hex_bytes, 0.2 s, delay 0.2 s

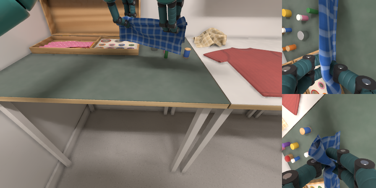R 94 90 391, 28 86 44, -45 52 -73, 0, tips 0 -9 147, 12 3 148, -12 4 148. L -46 96 469, 25 86 43, -45 50 -74, 0, tips 0 4 147, 12 -11 148, -12 -11 147. Base. Head 10 42. Camera 263, 0 67 74, 100 0 0

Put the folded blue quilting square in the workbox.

7C07F87E97FF81F829FFF8008008008008008008008008007C47E57FD7F981D830FFF800800800800800800800800800800800800800800
